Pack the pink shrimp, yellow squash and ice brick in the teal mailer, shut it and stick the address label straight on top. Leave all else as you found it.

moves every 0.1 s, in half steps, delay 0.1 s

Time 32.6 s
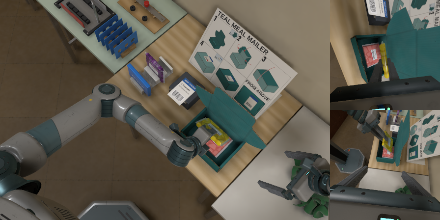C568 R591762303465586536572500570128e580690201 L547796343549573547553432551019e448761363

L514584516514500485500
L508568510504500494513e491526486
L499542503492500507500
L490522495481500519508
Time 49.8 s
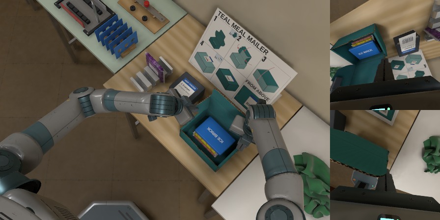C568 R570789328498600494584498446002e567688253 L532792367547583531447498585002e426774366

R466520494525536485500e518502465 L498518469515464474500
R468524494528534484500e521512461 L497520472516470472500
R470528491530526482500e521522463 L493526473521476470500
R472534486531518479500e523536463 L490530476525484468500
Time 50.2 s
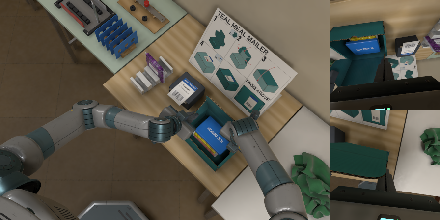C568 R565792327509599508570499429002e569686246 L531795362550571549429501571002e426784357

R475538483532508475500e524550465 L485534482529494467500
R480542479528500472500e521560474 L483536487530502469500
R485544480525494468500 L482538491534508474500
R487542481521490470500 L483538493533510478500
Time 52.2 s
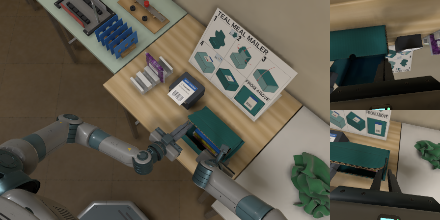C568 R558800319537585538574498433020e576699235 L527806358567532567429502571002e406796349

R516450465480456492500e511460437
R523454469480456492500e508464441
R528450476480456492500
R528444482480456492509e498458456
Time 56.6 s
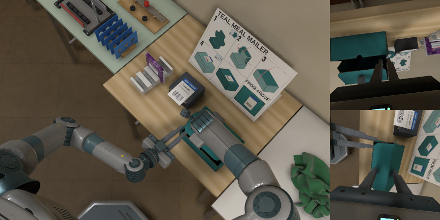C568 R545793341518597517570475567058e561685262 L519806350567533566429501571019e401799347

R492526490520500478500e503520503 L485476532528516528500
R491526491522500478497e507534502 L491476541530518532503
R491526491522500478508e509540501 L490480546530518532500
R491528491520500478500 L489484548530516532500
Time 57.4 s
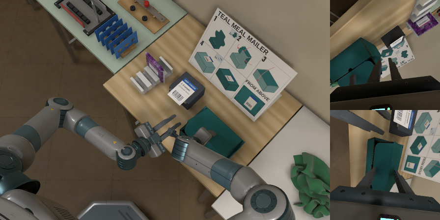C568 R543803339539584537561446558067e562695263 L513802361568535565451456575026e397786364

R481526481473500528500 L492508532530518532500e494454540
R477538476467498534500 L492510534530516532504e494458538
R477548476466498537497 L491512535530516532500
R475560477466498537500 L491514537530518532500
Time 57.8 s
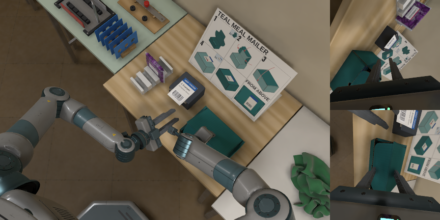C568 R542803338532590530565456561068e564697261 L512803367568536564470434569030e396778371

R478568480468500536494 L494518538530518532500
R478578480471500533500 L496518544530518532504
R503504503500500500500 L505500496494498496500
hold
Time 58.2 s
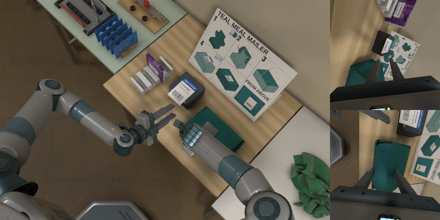C568 R541803338522595522570469564074e564696261 L510806373567537564491419557034e394771376

hold
L497488492
hold
hold
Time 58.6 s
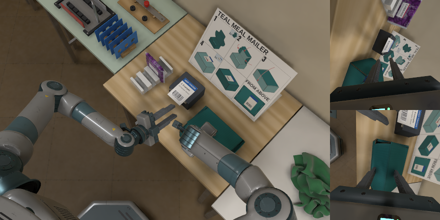C568 R542803339526593525568464564067e563695261 L511805372567538564483424563034e394774374

hold
hold
R502492499
R503484501500500500500
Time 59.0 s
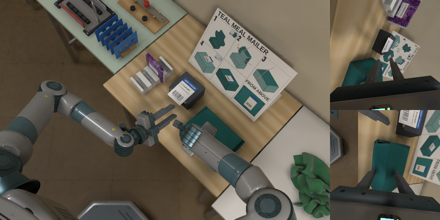C568 R541803338524594523569466564067e563695261 L511805372567537564483424563034e394774374

R506478504501500497500
R508476506
R509476508503500497500
R511476509503500497500
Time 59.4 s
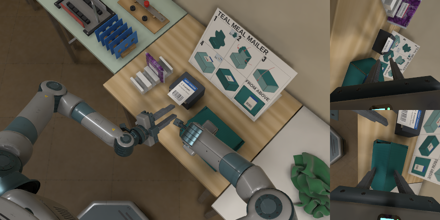C568 R542800339525594523569466564066e563693261 L511805372568537564483424563034e394774374

R511476509505500496500
R511478509505500496500
R508486506
R506492504
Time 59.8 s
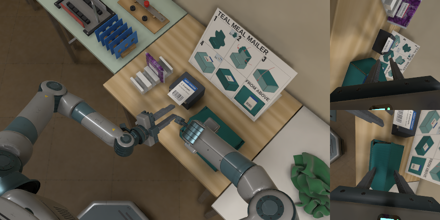C568 R544796340526593525568464564066e563691260 L511805372568537564483424563034e394774374

R504496501501500497500
R503498501
hold
R502500499502500499492
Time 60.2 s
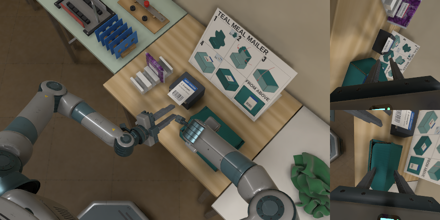C568 R544795341527593525568463564066e563690260 L511805372568537564483424563034e394774374

R499504498503500497500
R499510498505500496484
R499514498504500494500
R499514498506500494490
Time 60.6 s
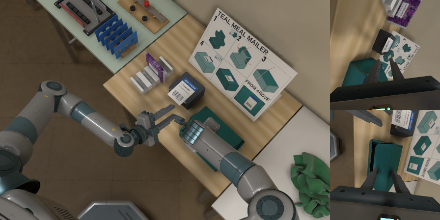C568 R544796341528592526567462563051e563691260 L511805372568537564483424563034e394774374

R502514499506500494490
R502512499506500494500
hold
R502506499
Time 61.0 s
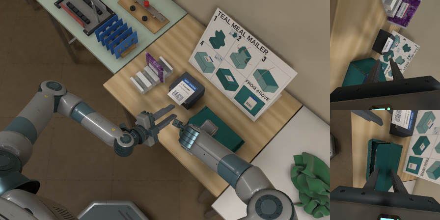C568 R544798341531590529566457562043e563693260 L511805372568537564483424563034e394774374

hold
R502502499500500500503
hold
hold
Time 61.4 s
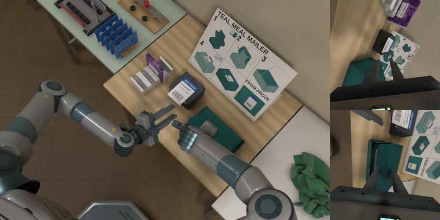C568 R544799341531590530566457562044e563693261 L511805372568537564483424563034e394774374

hold
hold
R499508496506500494500 L497504509509504509504e504482511
R496514495513500487500 L494508521519510519500
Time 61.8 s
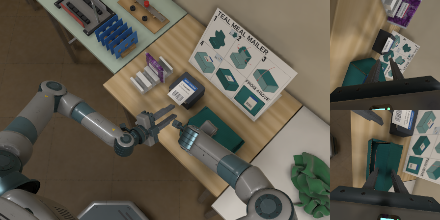C568 R544799341531590529566457562046e563693261 L511805372568537564483424563034e394774374

R495520491515500482500 L493512530523514526500
R493522492515500482500 L491512530523514526500
R489526491508500491500 L491514530523514526500
R482530489499500503512 L491512530525514525500
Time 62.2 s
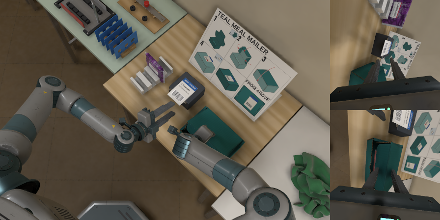C568 R543802340538585536562447558046e563697262 L510807376567538564498416554038e393769377

R478528486488500515500e497506505 L491512530526514527500
R480524485480500522511e496496506 L492512532526514527500
R482522485475498527500e497494503 L492512532526514527500
R485522486473500528500 L493510530523514526500
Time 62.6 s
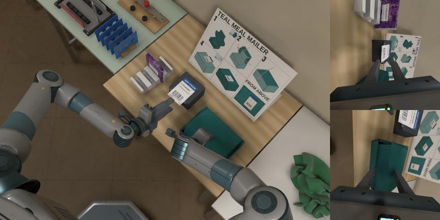C568 R540807338534588532565453560066e563699263 L508809382566539564516409539038e392764380

R487524487474500530500 L496506518516510518500
R491524491474500530500
R493522492479500524500 L498500501
R496518495485500518500
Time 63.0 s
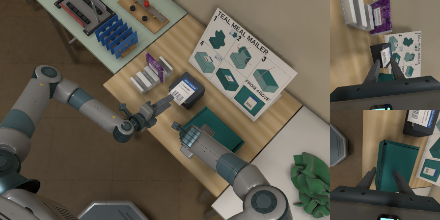C568 R538811336518597517571475566066e563699263 L507811386566540564529408528038e392761382

R496518495491500511500
R499518496
R499514496
hold
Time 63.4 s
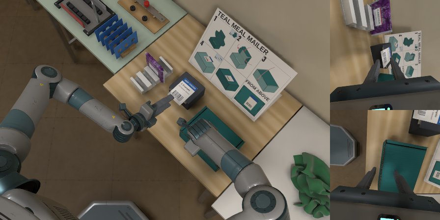C568 R538814336510599510572487568066e563703263 L507811386566540564529408528038e392761382

hold
hold
hold
hold
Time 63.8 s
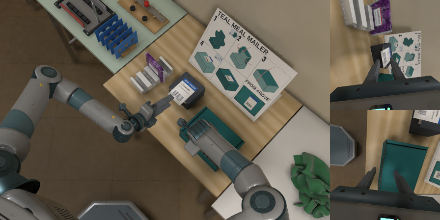C568 R538815336510599510572486568066e563703263 L507811386566540564529408528038e392761382

hold
L501496497
hold
hold
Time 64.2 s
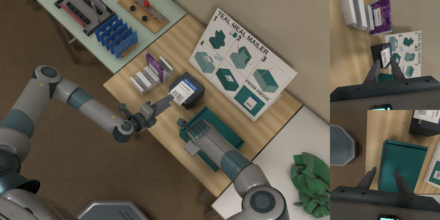C568 R538815336510599510572486568066e563703264 L507811386566540564529408528038e392761382

R505460496 L519512513
R513422496498500501509e505450484 L534522527500498500492e531502498
R532402496499500503500e510438473 L537520528
R544414492496500506509e513456470 L523508518500500500462
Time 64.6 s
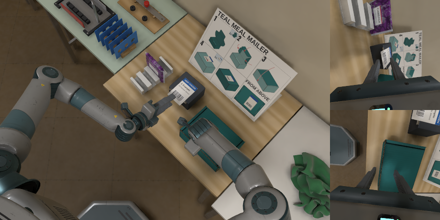C568 R539809336510599509572486568074e563700262 L510813388565540564529408528038e394761382

R557430487494500506500e516474467 L510500505
R563436487494500506509 L507490508
R568444490494500506500 L509478509
R571446491494500506509 L512452511
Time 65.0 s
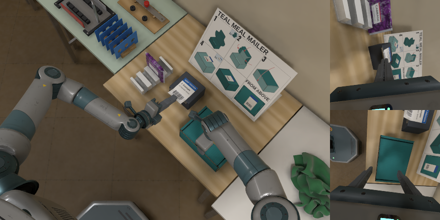C568 R547795334507600507573490568092e566693256 L512813390566540564528408528000e396761382

R568444490494500506500 L517414513
R567440486494500506508 L516394503e515448525
R564438483494500506500 L522394472
R559442482494500506500 L535410440
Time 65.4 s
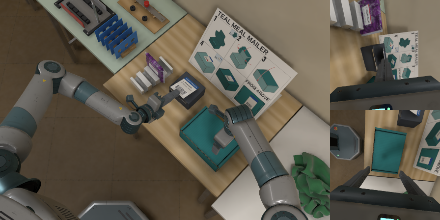C568 R560786333502600503573496568109e568690251 L515802392565540564529409528000e397755385

R540460489 L550436410
R523482494 L558458396e604514476
L562472389e611522465
L561476387500502500500e613520458
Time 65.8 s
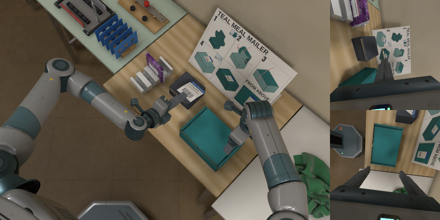C568 R568779331499600500573501569109e569689249 L523790380565540564529409528000e409753384

R497498497 L561480385e610522451
L559486385e609524442
L559498385e607528435
L559512385500502500500e601530428
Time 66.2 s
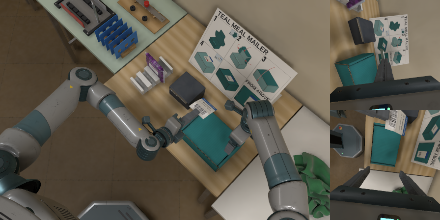C568 R568779331499600500573500569109e569688249 L534786360566541563529409528000e429757376

L558528390
L553536400
L535530429
hold
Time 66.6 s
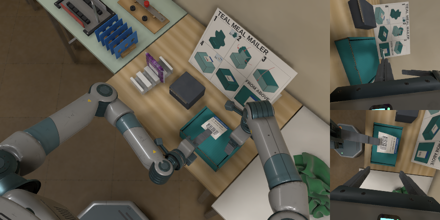C568 R568779331499600500573500569109e569689249 L545790341566541563530409528000e445763363

hold
hold
hold
hold
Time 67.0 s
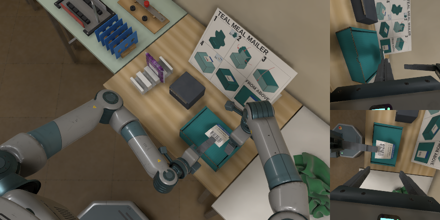C568 R568779331499600500573500569109e569689249 L547792337566541563530409528000e448765359

hold
hold
L496498501
hold
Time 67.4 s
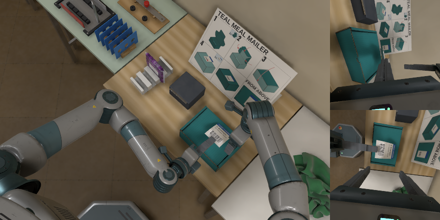C568 R568779331499600500573500569109e569689249 L547792337566541563530409528000e448765360

hold
hold
hold
L494514496
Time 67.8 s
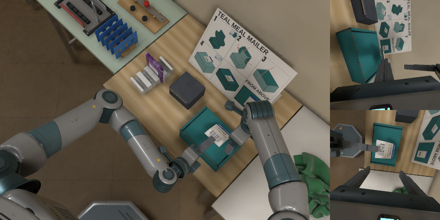C568 R568779331499600500573500569109e569689249 L547792337566541563530409528000e448765360

L491530492502498499500
L491538491
L493538492
L494540494e494514494
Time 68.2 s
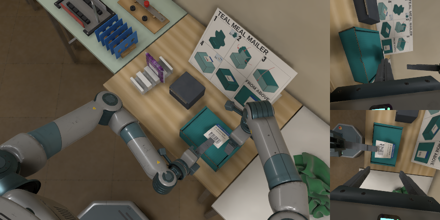C568 R568779331499600500573500569109e569689249 L546797336566540563529408527000e447768358

L492546494
L491548492
L489546493498500501513
L492530494
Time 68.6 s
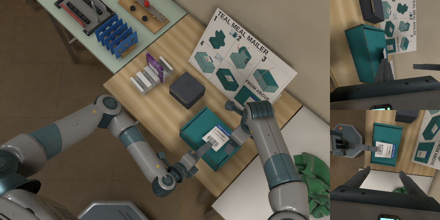C568 R568779331499600500573500569109e569689249 L545805335566540564529408527000e446771356

L495514497
hold
L495498497
L484490489
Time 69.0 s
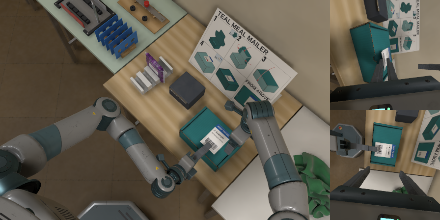C568 R568779331499600500573500569109e569689249 L544809335566541563529409528013e445773355

R494504502500500500469 L468480479500502500500
R477534514501500497500 L445466474500510500500
R457570529501500497460 L426456480502518499500e455482549
R442596541503498497469 L413450487502526499500e437468570
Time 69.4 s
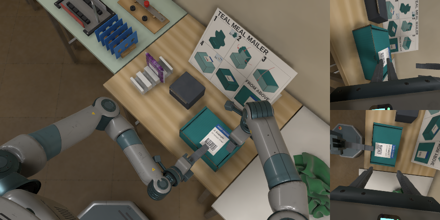C568 R568780332500600500573500568079e569689250 L540806332567541562530409528013e443774357

R437606544503498497460 L405448494500530500500e425460578
R437606544503498497469 L403446494500530500500e417458578
R439600539503498497500 L409448492500530500500e416456570
R458568527503500497500 L436462492500520500500
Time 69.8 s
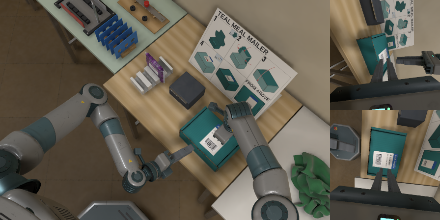C568 R557798339501600501572498569016e565699259 L525797330576541550534409522013e431768369

hold
hold
hold
L499500498
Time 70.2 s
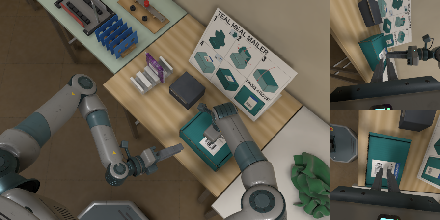C568 R552807343503600502572497569016e562704264 L516793329581541543536409519013e423764374

hold
hold
R497496499
R499496498 L497500499
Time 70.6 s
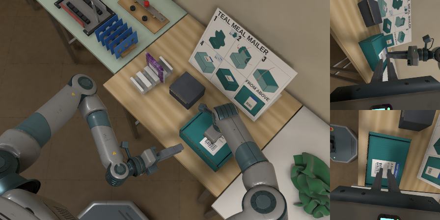C568 R552807343503600502572496569016e562704264 L517793329580541543536409519013e423764374

R499496498
hold
hold
R500516500500502500500 L497498499500502500540
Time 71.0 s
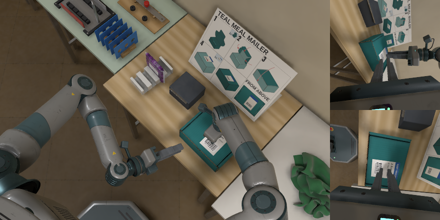C568 R552807343503600502572496569016e562704264 L516793329580541543536409519013e423764375

R502534499500504500500 L497498499500502500540
R502542499 L499498498500500500540
R501534497 L499498498500500500527
R499518498
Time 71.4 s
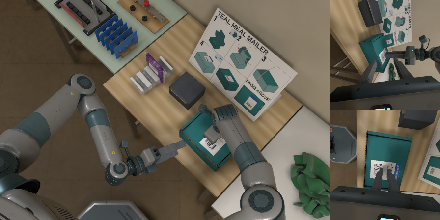C568 R553811343502600502573497568016e562707265 L516793329581541543536409519065e422764375

R499506496
R499494496
R499484496500500500529
R499482498
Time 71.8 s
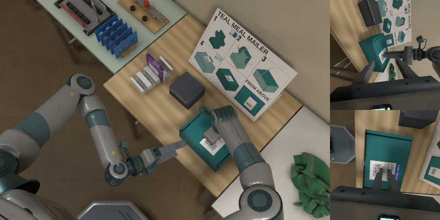C568 R553813343503600503573496568017e562708265 L516793329581541543536409519080e422764375

R499484498e496492508
hold
R499494496500500500528
R499500496
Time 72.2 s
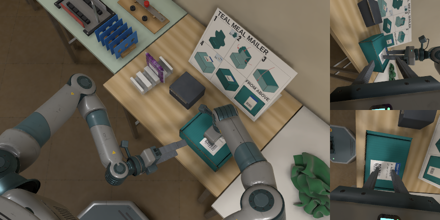C568 R553811343503600503573496568046e562706265 L516793329581541543536409519080e422764375

R499504498
R499514498
R497520499
R497518497
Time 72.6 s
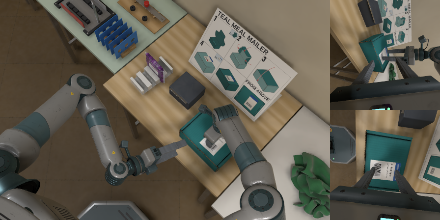C568 R553812343502600502573497568074e562707265 L516793329581541543536409519080e422764375

hold
hold
hold
hold
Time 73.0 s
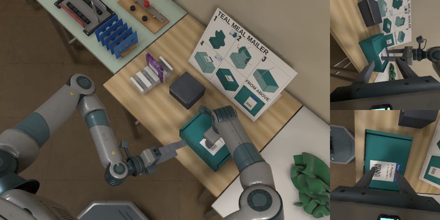C568 R553813343503600503574496568074e562708265 L516793329581541543536409519080e422763375

hold
L501498497
L503498497
hold
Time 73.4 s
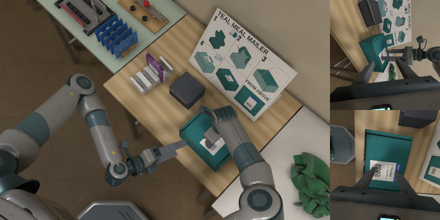C568 R553813343503600503574496568074e562708265 L516793329581541543536409519080e422764375

hold
hold
R499464492498500501505
R499422485498500501521
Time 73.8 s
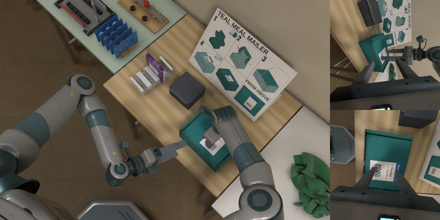C568 R553813343503600503574496568074e562708265 L517793329581541543536409519080e423764375

R503382476
R503372463500500500515
R504372454e518420452
R504382456e513426451
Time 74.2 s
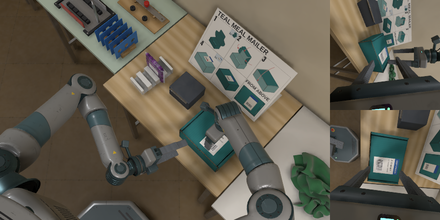C568 R553797340503600502574496568110e564697260 L517793329581541543536409519080e423764375

R502420468e506450468
R501458485
hold
hold
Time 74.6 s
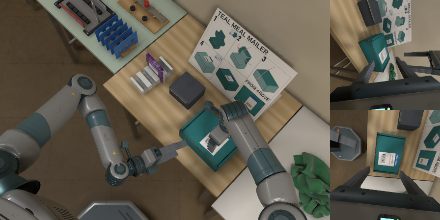C568 R554782334503600503574496568110e566686253 L517793329581541543536409519080e423764375

hold
hold
R497498497
R497500497
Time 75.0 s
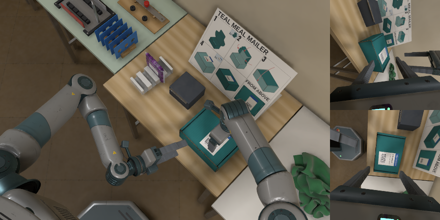C568 R554781334503600502574496568110e566686253 L517793329581541543536409519080e423764375

R499500496
R499500496
hold
hold
